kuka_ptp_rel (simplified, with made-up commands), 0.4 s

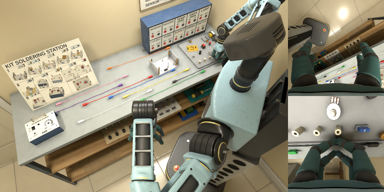R joints 11 130 -72 122 120 -36 108, 159 -504 24, -14 10 -99, -60 -80 0, 0, tips 19 -4 130, 19 8 130, -19 6 130, -19 -5 130. L joints 144 78 -125 143 -69 93 83, 299 243 216, 0 1 -100, 94 35 0, 112, tips 19 66 131, 19 -66 131, -19 -66 131, -19 66 131. Torso joints 665. Base. Camera 138 479 963, 29 -46 -84, -88 -47 -5

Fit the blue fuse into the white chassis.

R: PTP_REL {A1 4.18, A2 6.25, A3 0.87, A4 1.96, A5 4.08, A6 -5.81, A7 -3.36}
R: GRIP(0.1)
R: SET_thumb({thumb_x 0.0, thumb_y 7.1, thumb_z -5.0})
R: SET_index({index_x 0.0, index_y -9.3, index_z -8.0})
R: SET_middle({middle_x 0.0, middle_y -10.2, middle_z -8.1})
R: SET_ring({ring_x 0.0, ring_y 10.4, ring_z -7.8})
L: PTP_REL {A1 -0.13, A2 -0.35, A3 -0.03, A4 -0.22, A5 0.02, A6 -0.20, A7 0.00}
